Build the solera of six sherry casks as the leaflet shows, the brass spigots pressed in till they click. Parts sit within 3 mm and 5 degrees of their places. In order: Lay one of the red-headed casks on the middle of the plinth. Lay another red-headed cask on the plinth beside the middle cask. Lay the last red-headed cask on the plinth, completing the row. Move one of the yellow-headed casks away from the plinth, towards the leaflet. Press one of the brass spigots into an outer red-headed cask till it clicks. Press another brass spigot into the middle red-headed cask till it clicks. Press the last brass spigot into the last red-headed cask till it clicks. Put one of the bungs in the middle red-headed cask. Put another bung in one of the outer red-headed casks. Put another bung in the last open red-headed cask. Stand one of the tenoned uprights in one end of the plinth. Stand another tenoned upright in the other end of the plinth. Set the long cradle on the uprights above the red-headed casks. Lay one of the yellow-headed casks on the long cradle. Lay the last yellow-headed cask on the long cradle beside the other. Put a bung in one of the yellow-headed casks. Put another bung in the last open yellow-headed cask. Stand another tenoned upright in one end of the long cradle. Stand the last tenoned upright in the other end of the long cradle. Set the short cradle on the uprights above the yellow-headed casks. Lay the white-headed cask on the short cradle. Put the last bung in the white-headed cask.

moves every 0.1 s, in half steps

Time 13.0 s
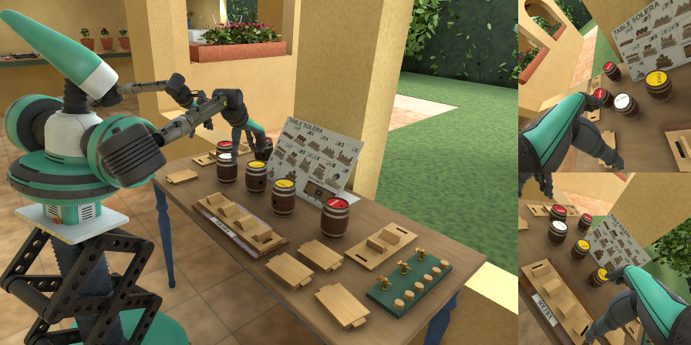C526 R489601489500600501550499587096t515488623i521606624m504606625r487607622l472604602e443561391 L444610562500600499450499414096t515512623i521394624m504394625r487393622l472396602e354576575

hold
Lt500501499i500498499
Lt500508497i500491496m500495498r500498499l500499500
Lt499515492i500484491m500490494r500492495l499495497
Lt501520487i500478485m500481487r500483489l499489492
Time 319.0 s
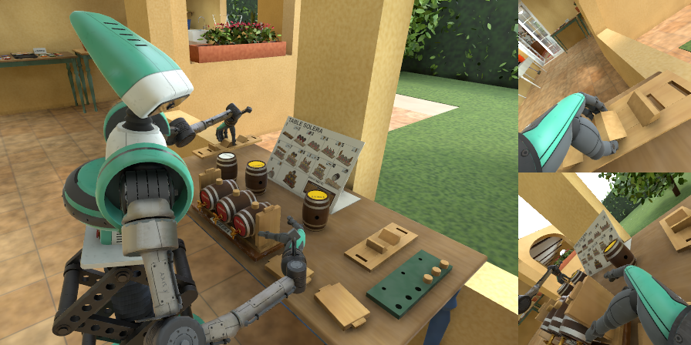C526 R516649463439513578579499562096t515488623i524604625m506606626r490540566l478540559e463641355 L463658663511599508563499422054t516487625i521419625m504418626r487418621l472423609e421614571

R515454496491502484500 L494450502498500504500
R523446491486502478500e534456472 L496454501
R528442487482504473500 L497470500t501466492i499519497m501510498r501504500
R531448481483504470500
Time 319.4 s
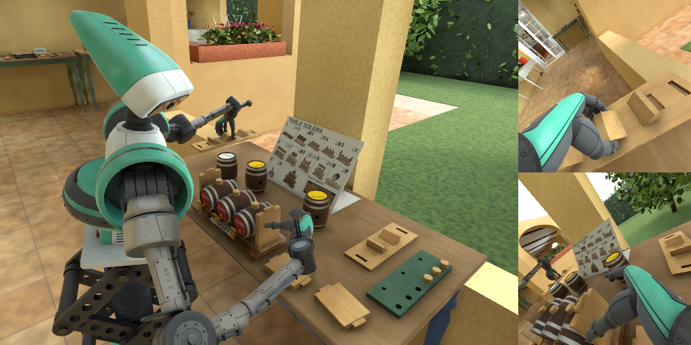C526 R521639461444531577579492561096t515488623i524604625m506606626r490540566l478540559e469633350 L462651663510599507563499422054t516487625i521418625m504418626r487418622l472423609e422611572

R534454479481506469500
R537460476481506469500 Lt501468493m500510498
R540464474480508470500 Li500518498
R541468471481508471500
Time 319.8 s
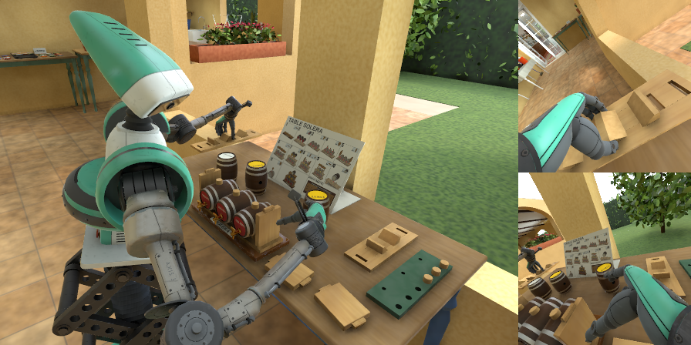C526 R530632456457552574579483558096t515488623i524604625m506606626r490540566l478540559e474623345 L462651664510599507563499422054t516487625i521418625m504418626r488418622l472423609e422611572

R544470468481510471500 Lt500469493
R544472465480510470500
R544472465478512471500
R544474462480512473500
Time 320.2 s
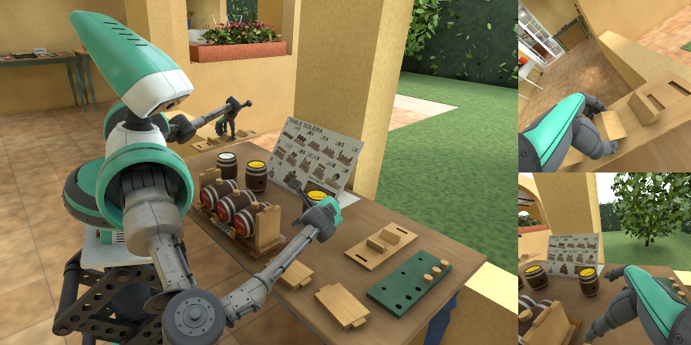C526 R539627449475570567580475555096t515488623i524604625m506606626r490540566l478540559e476613341 L462651664510599507563499422055t515487625i521418626m504418626r488418622l472423609e422611572

R544474460480514473500
R547474457480516473500e497436479
R548474454480516473500e496426480
R546474453481516474500e493446485
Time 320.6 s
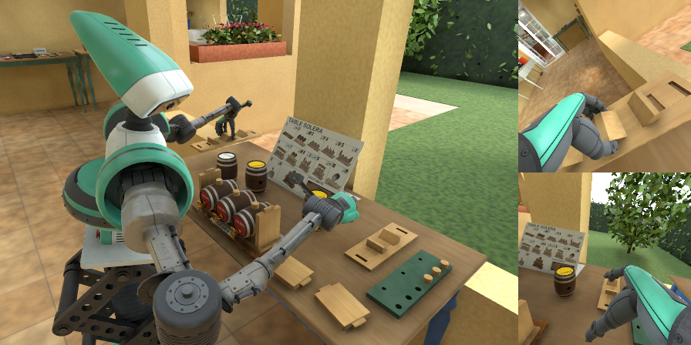C526 R550622440497582557580468551096t515488623i524604625m506606626r490540566l478540559e476600337 L462651664510599507563499422055t515487625i521418626m504418626r488418622l472423609e422611572

R542474451481518474500e488484492
R543474448481520474500e489508496
R543474445481520474500
R540476442482520476500
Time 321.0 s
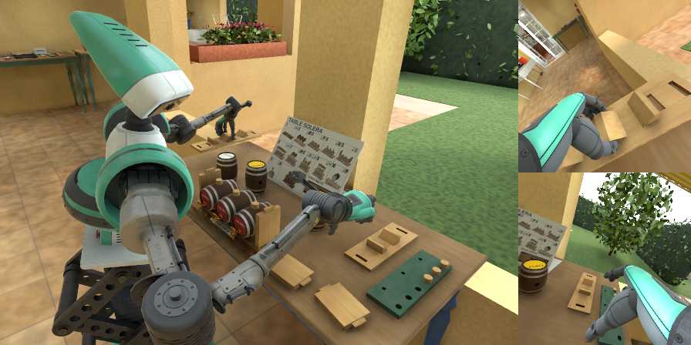C526 R560617428519587545580459544096t515488623i524604625m506606626r490540566l478540559e474599336 L462651664510599507563499422055t515487625i521418626m504418626r488418622l472423609e422611572

R539474441482522476500
R535476439482524476500
R531480437482524476500
R529486436483524477500
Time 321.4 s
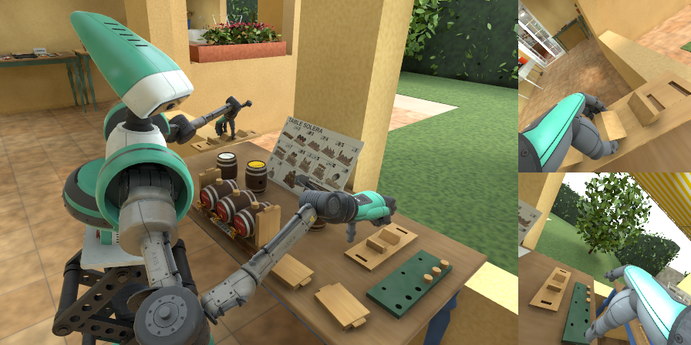C526 R568612415541587529579451537096t515488623i524604625m506606626r490540566l478540559e470606336 L462651664510599507563499422055t515487625i521418626m504418626r488418622l472423609e422611572

R526496438485524479500
R522504442486522480500
R514510454490518485500
R508512469492512491500
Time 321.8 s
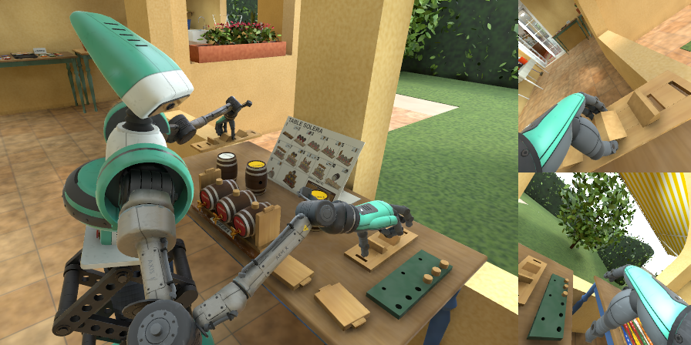C526 R572613404554583515577444530096t515488623i524604625m506606626r490540566l478540559e467614337 L462651664510599507563499422055t515487625i521418626m504418626r488418622l472423609e422611572

R503508485496506495500
hold
hold
hold
B497499504
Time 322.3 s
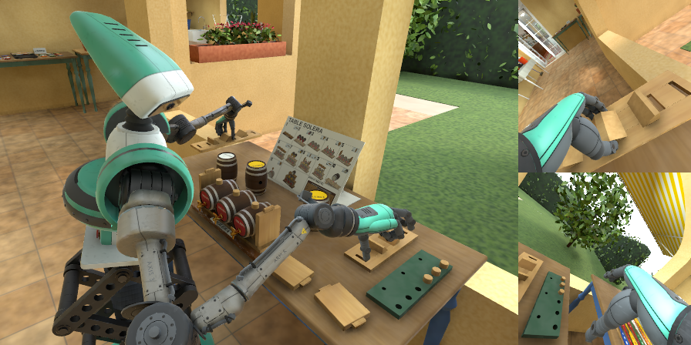C526 R573613403555582513577443529096t515488623i524604625m506606626r490540566l478540559e466616337 L462651664510599507563499422055t515487625i521418626m504418626r488418622l472423609e422611572

B487497513
B472495527
B458492540
B448489550
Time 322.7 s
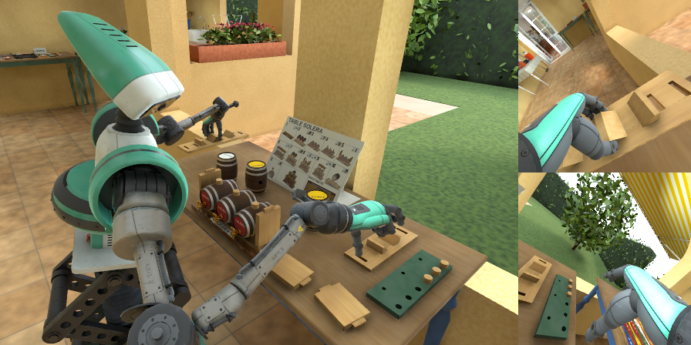C526 R568614409554583517575444535096t515488623i524604625m506606626r490540566l478540559e464616336 L439651662508599507568500427054t515487625i521418626m504418626r488418622l472423609e405611567

B442486556
B440486559
R503502497500500500500 B442486557
B449488551
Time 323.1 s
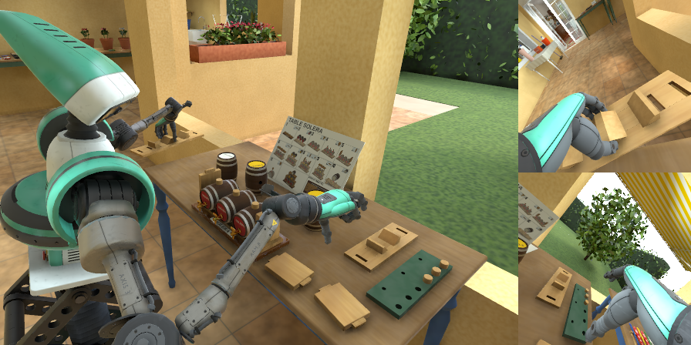C526 R551613420551582526568443546096t515488623i524604625m506606626r490540566l478540559e462616332 L382651648508599509579499439054t515487625i521418626m504418626r488418622l472423609e365611550

B459491541
B472495528
B486498513
hold
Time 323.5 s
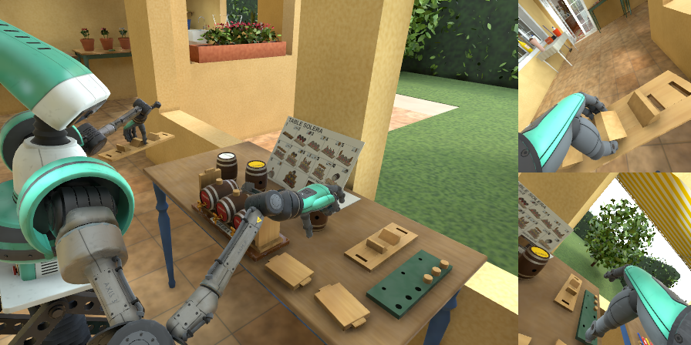C526 R541613425549582530564443552096t515488623i524604625m506606626r490540566l478540559e461616330 L354650638507599510584499446054t515487625i521418626m504418626r488418622l472423609e345611539

hold
R503502500
hold
hold
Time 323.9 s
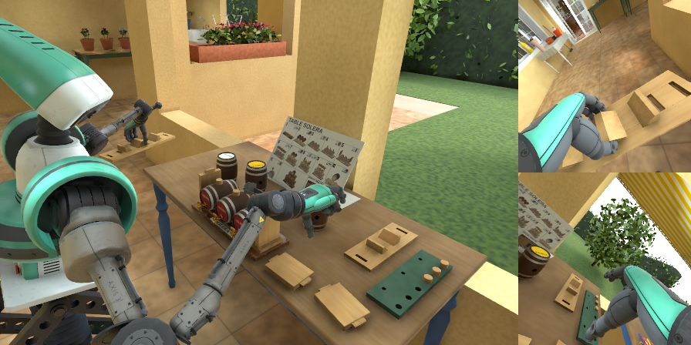C526 R542613426548582530564443552096t515488623i524604625m506606626r490540566l478540559e461616330 L355651639507599510584499446054t515487625i521418626m504418626r488418622l472423609e346611539

hold
hold
hold
L509494498500502500500
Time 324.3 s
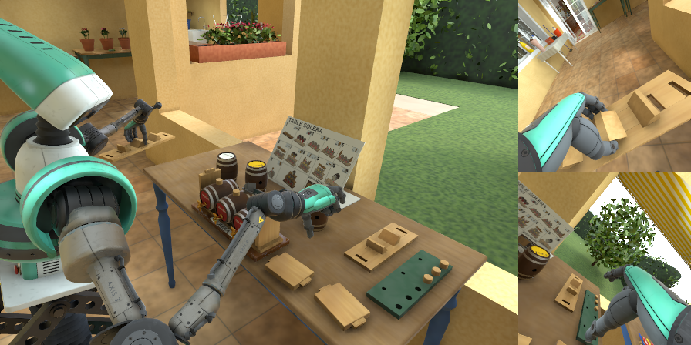C526 R542614426548582530564444552096t515488623i524604625m506606626r490540566l478540559e461616330 L355651639507599510584499446054t515487625i521418626m504418626r488418622l472423609e346611539

L531486497500506500500
L568476497500514500500
L611464492500524500500e538488505
L655450481500534500500e551480507
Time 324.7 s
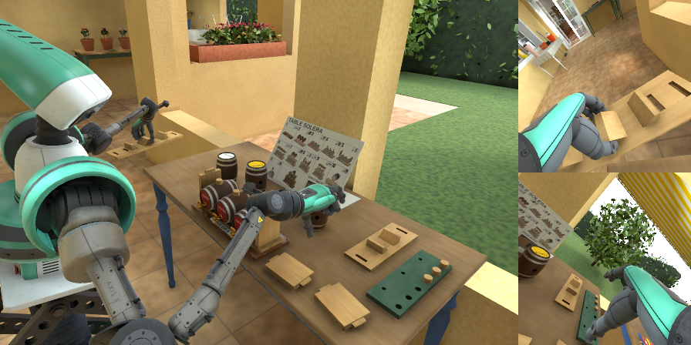C526 R542613426548582530564443552096t515488623i524604625m506606626r490540566l478540559e461616330 L368647638508599509579499438054t515487625i521418626m504418626r488418622l472423609e351610539

L696432465500544500500e565474502
L736412438500554500500e580468498
L771392399500568500500e589460493
L798372344500582500500e592452485
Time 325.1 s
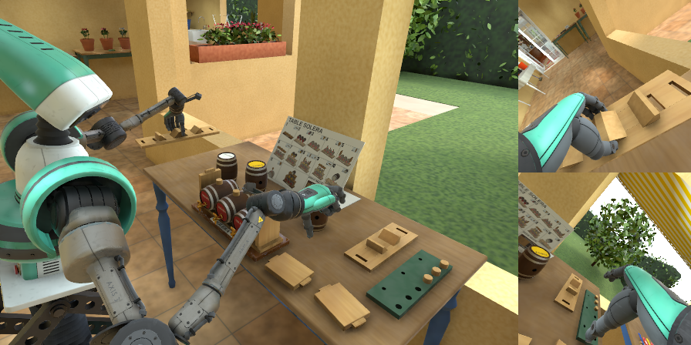C526 R542613426548582530564444552096t515488623i524604625m506606626r490540566l478540559e461616330 L415631625510599505550500413054t515487625i521418626m504418626r488418622l472423609e366604539

L808356275502596499500e591444478
L782358214502606499500e586440474
L721380186500604500500e568444471
L648416193500594500500e550452476
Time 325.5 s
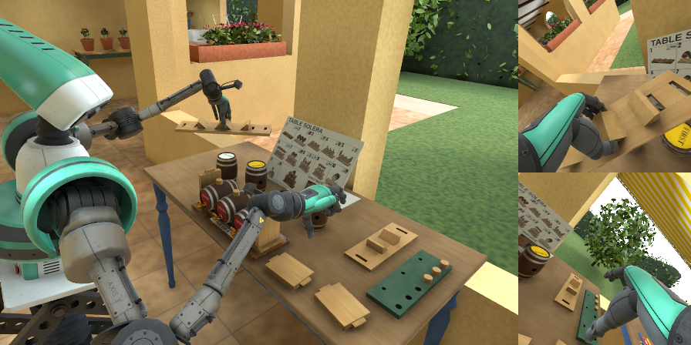C526 R542614426548582530564444552096t515488623i524604625m506606626r490540566l478540559e461615330 L472604571511599500481502402054t515487625i521418626m504418626r488418622l472423609e384592534

L589448225497582500500t502468493r499504500e531464481
L546474264497570500500e522474486
L517490304497558500500e513484491
L501502344497546500500e506490495
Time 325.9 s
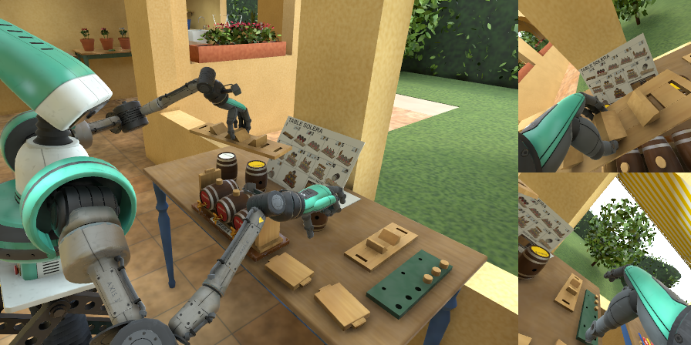C526 R542614426548582530564444552096t515488623i524604625m506606626r490540566l478540559e461615330 L484597520509599495435503424054t516487625i521418626m504418626r487418622l472423609e390586530

L492504386496534498500e502492499
L489504423496524498500e500496500
L491502458497514500500
L497498484
